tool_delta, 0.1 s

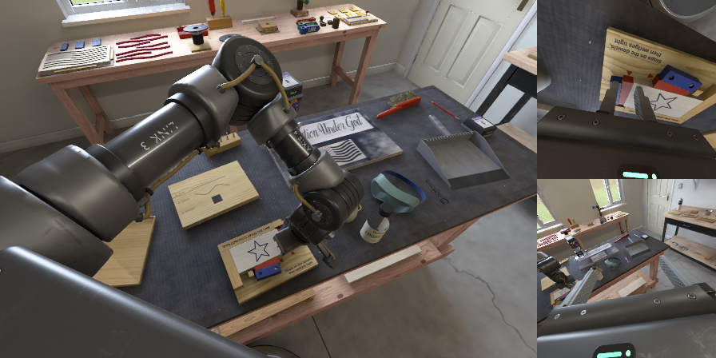R 508 168 -94, 14 29 95, 99 -7 -13, 110. L 59 618 298, -13 96 23, -88 0 -48, 28. Base. Head 20 50. Camera 668, 0 77 64, 100 0 0

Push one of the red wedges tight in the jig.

R500500500 L496500488 B500500500
